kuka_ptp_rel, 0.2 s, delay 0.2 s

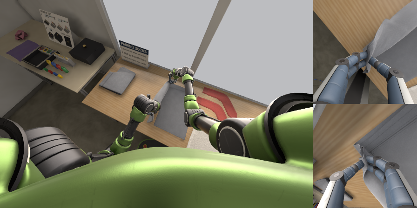R joints 6 20 73 39 -55 137, 675 -191 901, 13 21 -97, -87 -45 -22, 1, tips 0 -9 145, 12 9 146, -12 8 147. L joints -40 -9 133 10 -94 144, 343 16 1018, 12 21 -97, 25 -95 -17, 1, tips 0 15 145, 12 -2 147, -12 -4 146. Torso joints 721. Base. Head -5 66. Camera 93 -5 1703, 40 -4 -91, -9 -100 0

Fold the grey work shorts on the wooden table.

R: PTP_REL {A1 -0.07, A2 0.17, A3 -0.32, A4 -0.03, A5 0.12, A6 -0.01}
R: GRIP(0.0)
L: PTP_REL {A1 0.24, A2 0.05, A3 -0.11, A4 0.17, A5 0.00, A6 -0.17}
L: GRIP(0.0)
SET_base({forward -22.6, left -45.5, turn_left 1.68})
